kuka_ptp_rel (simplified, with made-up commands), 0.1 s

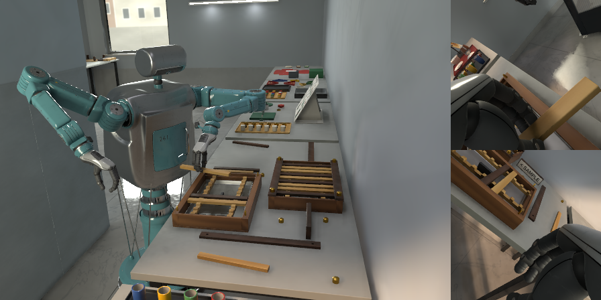R joints 55 140 -72 141 129 -21 -39, 276 -420 139, 1 0 -100, 94 34 1, 25, tips 15 27 124, 24 67 125, 6 67 125. L joints 100 22 -92 120 71 -54 29, 384 -55 116, 0 0 -100, -26 96 -1, 17, tips 15 -31 124, 24 -64 125, 7 -64 125. Torso joints 230. Base. Camera 1393 -1094 686, -61 72 -33, 77 64 -4

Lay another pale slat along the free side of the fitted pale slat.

R: PTP_REL {A1 0.25, A2 -0.01, A3 -0.23, A4 -0.10, A5 0.06, A6 -0.16, A7 -0.22}
L: PTP_REL {A1 0.04, A2 -0.13, A3 0.00, A4 0.00, A5 -0.06, A6 -0.08, A7 0.14}
L: GRIP(2.4)
SET_base({forward 12.3, left -23.3, turn_left 1.17})
